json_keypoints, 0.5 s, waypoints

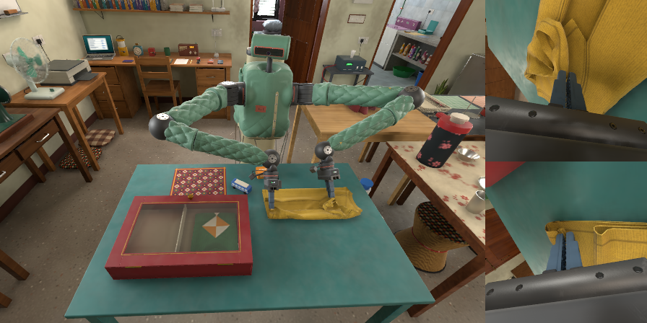R 786 -54 26, 66 1 -75, -75 1 -66, 3. L 735 233 35, 64 14 -75, -74 -16 -66, 4. Base. Camera 1438 -239 813, -77 6 -63, 5 100 3
{"right": {"points": [706.1, -54.5, 115.6, 794.3, -54.0, 33.5, 776.9, -53.8, 18.0]}, "left": {"points": [657.8, 216.7, 125.4, 726.5, 231.3, 27.4, 743.8, 235.0, 42.9]}, "base": [0.0, 0.0, 0.000]}

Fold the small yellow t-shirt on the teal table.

{"right": {"points": [705.4, -54.3, 116.0, 797.7, -53.9, 37.3, 771.6, -53.7, 14.4]}, "left": {"points": [656.7, 215.8, 125.8, 721.3, 229.9, 24.2, 746.9, 235.2, 47.1]}}
